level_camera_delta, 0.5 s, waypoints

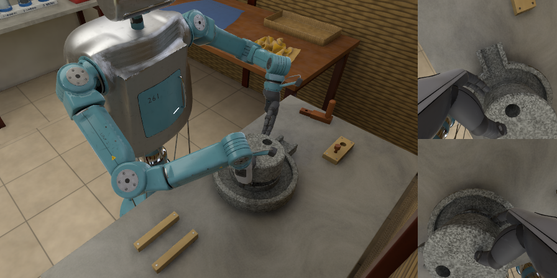R 130 721 643, 36 44 82, -16 90 -41, 75, tips 15 25 124, 22 119 118, 4 112 125. L 193 706 795, -35 41 -84, -15 -91 -38, 72, tips 16 -4 124, 21 -91 125, 4 -91 125. Base. Camera 863, -1 69 72, 100 1 0

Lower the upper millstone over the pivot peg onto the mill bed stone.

R495501489499499500504t500489500i500495502m500495501 L576457586529499474492t500496500i500504500m500504500 B500500500
